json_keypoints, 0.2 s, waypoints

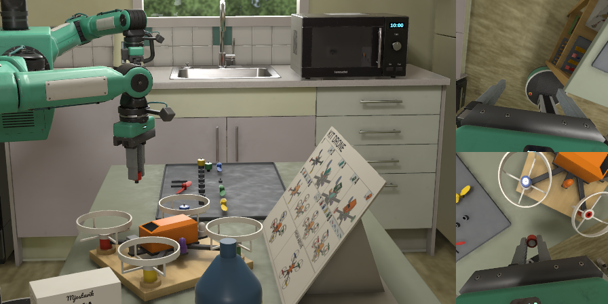R 315 -556 934, 0 1 -100, -57 -82 0, 21. L 417 276 1023, 0 0 -100, 0 -100 0, 110. Base. Camera 158 -2013 1341, 24 94 -24, 97 -25 -1
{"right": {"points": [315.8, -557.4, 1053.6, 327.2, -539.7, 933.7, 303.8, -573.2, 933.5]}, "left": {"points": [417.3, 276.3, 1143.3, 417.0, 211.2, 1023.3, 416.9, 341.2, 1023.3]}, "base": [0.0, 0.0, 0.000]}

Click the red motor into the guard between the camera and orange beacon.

{"right": {"points": [288.0, -604.1, 1055.6, 295.5, -592.2, 935.6, 279.5, -615.0, 935.6]}, "left": {"points": [417.4, 276.4, 1143.4, 417.1, 211.3, 1023.5, 417.1, 341.3, 1023.3]}, "base": [-0.1, 0.2, 0.000]}
